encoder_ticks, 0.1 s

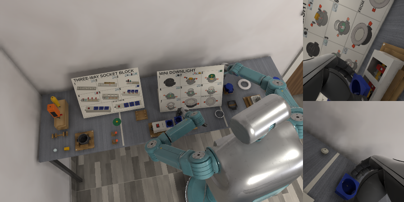R joints 68 29 -79 47 50 -38 52, 678 -288 25, 4 15 -99, 96 -28 0, 67, tips 15 6 124, 21 88 125, 4 88 125. L joints 51 32 -75 121 10 -100 47, 437 151 91, 7 43 -90, -96 28 5, 44, tips 15 -15 125, 21 -74 125, 4 -74 125. Torso joints 320. Base. Camera -141 499 1498, 47 -14 -87, -36 -93 -4
2826,2375,1148,2587,2619,1615,2644,67,15,6,124,21,88,125,4,88,125,2634,2417,1199,3423,2164,907,2585,44,15,-15,125,21,-74,125,4,-74,125,320,0,0,2048

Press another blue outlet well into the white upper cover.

2826,2374,1148,2586,2619,1616,2643,67,15,6,124,21,88,125,4,88,125,2634,2417,1199,3423,2165,907,2585,30,16,-28,123,21,-66,124,4,-69,124,320,0,0,2048
